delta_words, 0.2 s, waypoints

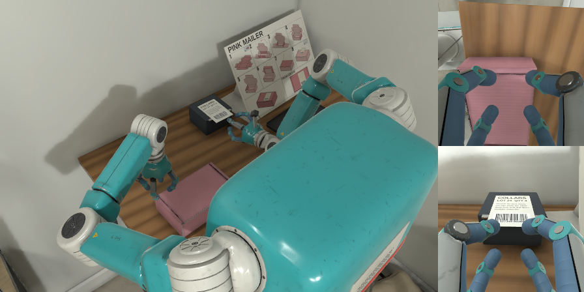R 48 950 1091, -63 13 76, 60 70 38, 36, tips 0 -25 123, 25 0 123, 0 25 123, -25 0 123. L -173 890 750, 0 100 0, -100 0 8, 45, tips 0 29 123, 29 0 123, 0 -29 123, -30 0 123. Base. Camera 1841, 0 70 72, 100 1 0

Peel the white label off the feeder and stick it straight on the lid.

R left 15 down 11 away 16 tipaway 4 cw 2 tipleft 3 open 1t500500500i500500500m500500500r501500500 L right 0 open 1t500500500i500500500m500500500r500500500 B500500500
